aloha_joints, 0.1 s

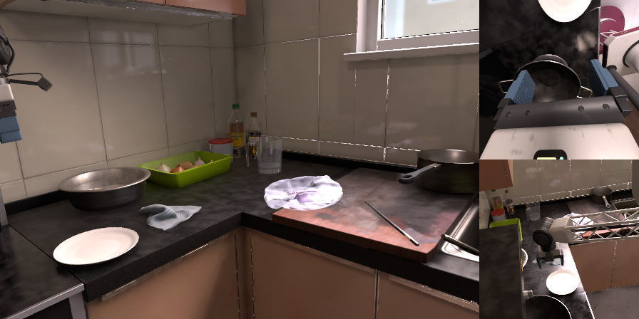R joints -61 -49 78 77 -5 75 68, 309 486 314, 8 -4 -100, -11 -99 3, 94. Camera 92 -402 413, 71 66 -23, 67 -74 -5
[-1.064, -0.858, 1.358, 1.336, -0.093, 1.301, 1.194, 1.00]

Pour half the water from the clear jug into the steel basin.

[-0.989, -0.806, 1.366, 1.287, -0.139, 1.279, 1.169, 1.00]
